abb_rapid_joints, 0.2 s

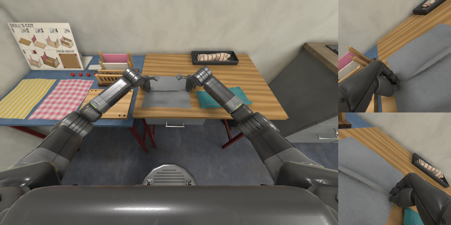R joints 52 22 -50 79 26 -68 44, 620 -121 821, 3 8 -100, 100 0 3, 0, tips 15 36 126, 21 51 126, 3 50 126, -12 47 122, -27 49 109. L joints 54 26 -54 81 29 -67 46, 615 134 821, 3 -8 -100, -100 0 -3, 0, tips 15 -35 125, 21 -49 125, 4 -49 125, -13 -47 122, -27 -48 109. Torso joints 282. Base. Head 0 54. Camera 90 0 1358, 54 0 -84, 0 -100 0
T_ROB_R: MoveAbsJ [52.3,22.0,-50.1,79.3,26.2,-68.4,43.8], vmax, fine, tool0;
T_ROB_R: g_MoveTo 0.0;
T_ROB_R: Set_thumb [15.0,36.4,125.9];
T_ROB_R: Set_index [21.1,50.5,125.7];
T_ROB_R: Set_middle [3.1,50.1,126.0];
T_ROB_R: Set_ring [-12.4,46.9,122.0];
T_ROB_R: Set_little [-27.2,48.7,108.8];
T_ROB_L: MoveAbsJ [53.6,25.8,-53.8,81.5,29.0,-66.9,46.1], vmax, fine, tool0;
T_ROB_L: g_MoveTo 0.0;
T_ROB_L: Set_thumb [15.2,-34.6,125.2];
T_ROB_L: Set_index [21.3,-48.6,125.1];
T_ROB_L: Set_middle [4.4,-49.2,125.4];
T_ROB_L: Set_ring [-12.6,-47.5,122.1];
T_ROB_L: Set_little [-27.2,-48.4,109.3];
Set_torso [281.5];
Set_base [0.0,0.0,0.0];
Set_head [0.0,54.4];

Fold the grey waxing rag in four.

T_ROB_R: MoveAbsJ [53.8,22.4,-49.2,81.4,27.3,-71.4,43.6], vmax, fine, tool0;
T_ROB_R: Set_thumb [17.0,57.6,118.6];
T_ROB_R: Set_index [20.2,41.9,122.7];
T_ROB_R: Set_middle [4.1,43.5,123.0];
T_ROB_R: Set_ring [-12.4,46.8,122.0];
T_ROB_R: Set_little [-27.8,49.5,109.7];
T_ROB_L: MoveAbsJ [55.3,26.3,-53.2,83.4,30.4,-69.6,45.9], vmax, fine, tool0;
T_ROB_L: Set_thumb [16.9,-52.5,119.5];
T_ROB_L: Set_index [20.0,-39.3,121.9];
T_ROB_L: Set_middle [4.6,-45.1,123.3];
T_ROB_L: Set_ring [-12.5,-48.1,122.0];
T_ROB_L: Set_little [-27.1,-48.4,109.3];
